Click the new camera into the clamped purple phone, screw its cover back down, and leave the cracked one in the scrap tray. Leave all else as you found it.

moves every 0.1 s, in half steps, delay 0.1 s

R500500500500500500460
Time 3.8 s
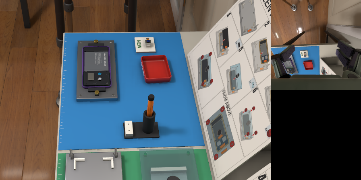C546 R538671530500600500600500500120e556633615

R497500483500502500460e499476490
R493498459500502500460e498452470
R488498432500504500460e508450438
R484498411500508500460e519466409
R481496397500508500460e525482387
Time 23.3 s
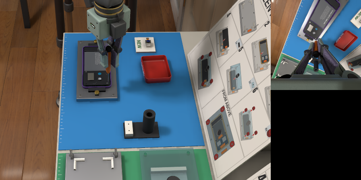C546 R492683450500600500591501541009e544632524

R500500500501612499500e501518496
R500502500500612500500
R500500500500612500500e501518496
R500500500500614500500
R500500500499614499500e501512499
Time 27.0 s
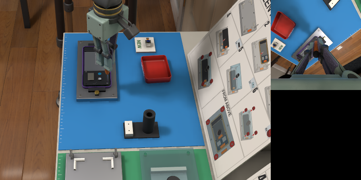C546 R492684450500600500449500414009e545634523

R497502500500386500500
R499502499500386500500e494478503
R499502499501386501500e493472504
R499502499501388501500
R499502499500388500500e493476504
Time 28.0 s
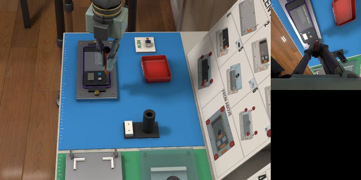C546 R491684450500600500600500491009e542625525

R500502497499386501500
R501502499500388500500
R501502499500388500500e501506499
R501502499499388501500
R501502499499388501500
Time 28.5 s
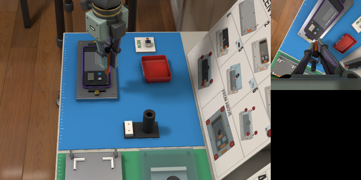C546 R492684450500600500560500580009e543626524

R501502499500392500500e501502501
R500502500500420500500
R500502500500452500500
R500498500
R500494500500498500500
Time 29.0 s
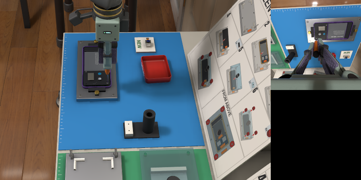C546 R492684450500600500494500600009e543626525

R501494501500522500500
R503496503500546500500
R500500503500576500500
R500500500500600500500e507526496
R500500500500610500500
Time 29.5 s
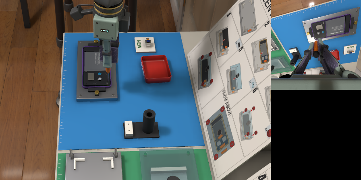C546 R492683450500600500533500594009e544629524

R500500500500614500500e501508499
R499500501500614500500
R500500500500614500500e501508499
R500500500500612500500
R501500499499614499500
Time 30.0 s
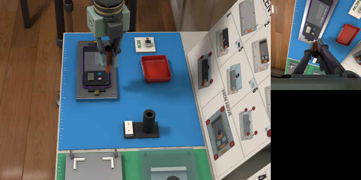C546 R492683450499600500597501522009e544633523

R500500500499614499500e503518497
R500502500500612500500
R500500500500614500500e500516494
R500500500500614500500
R500500500499612499500e500512497
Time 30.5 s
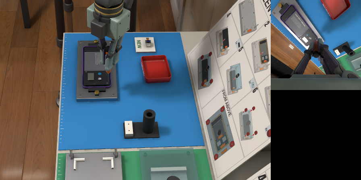C546 R492683450499600500570500429009e545638522

R500500500500612500500
R500500500500614500500e500510497
R500500500500612500500e499494499
R500500500499614499500e499484501
R500500500499612499500e501492504
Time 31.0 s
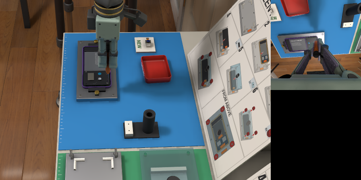C546 R492683450500600500478500403009e545639522

R500500500500614500500
R500500500500612500500e501514499
R500500500500612500500e501504501
R500500500500608500500e500482506
R500500500500580500500
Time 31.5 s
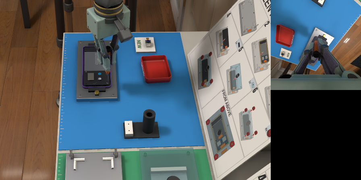C546 R492683450500600500406500467009e545639522

R500500500500548500500
R500504500500522500500
R500506500
R499506501
hold
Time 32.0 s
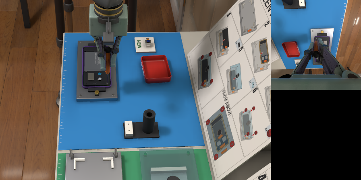C546 R492684450500600500400500498009e545640522

R500502500500500500500
hold
R500502500500496500500
R500502500500478500500e501490504
R500502500500454500500
R500502500500422500500
